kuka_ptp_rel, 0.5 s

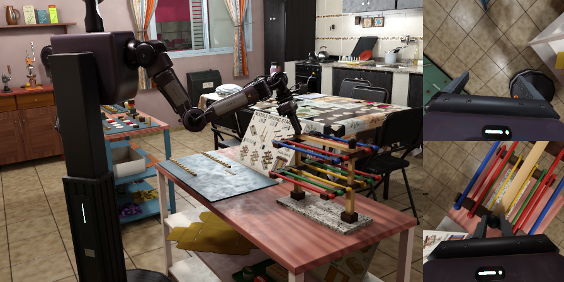R joints 3 27 63 88 -12 -93 37, 262 -749 314, -1 -40 -92, -100 -1 1, 28. L joints -2 -2 39 104 -4 -92 -35, 386 465 179, 13 8 -99, 0 -100 -8, 110. Torso joints 858. Base. Camera -1305 -993 725, 89 35 -27, 35 -93 -5

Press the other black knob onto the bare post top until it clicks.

R: PTP_REL {A1 0.85, A2 0.24, A3 0.88, A4 2.29, A5 -0.30, A6 -2.72, A7 -0.85}
R: GRIP(1.1)
L: PTP_REL {A1 0.19, A2 -0.24, A3 0.69, A4 -0.13, A5 -0.18, A6 0.12, A7 -0.52}
